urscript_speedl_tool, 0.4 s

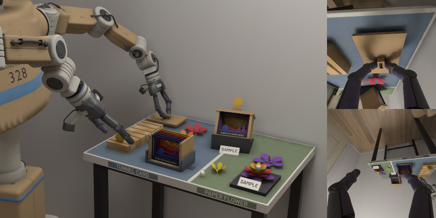R -110 541 1307, 54 77 34, -62 9 78, 102, tips 0 -60 146, 0 59 147. L 33 773 2091, 38 90 -22, 51 0 86, 11, tips 0 13 146, 0 -14 147. Base. Camera 807, 1 34 94, 100 -3 0

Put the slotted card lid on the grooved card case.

speedl(in_tool([0.001, 0.000, -0.001, 0.00, 0.00, 0.00]), a=5) # right
rq_move(48) # right
set_thumb([0.000, 0.000, 0.000]) # right
set_index([0.000, 0.000, 0.000]) # right
speedl(in_tool([-0.112, -0.056, -0.143, -0.01, 0.00, 0.00]), a=5) # left
rq_move(255) # left
set_thumb([0.000, 0.004, 0.002]) # left
set_index([0.000, -0.006, 0.003]) # left
set_base([0.000, 0.000, 0.000])
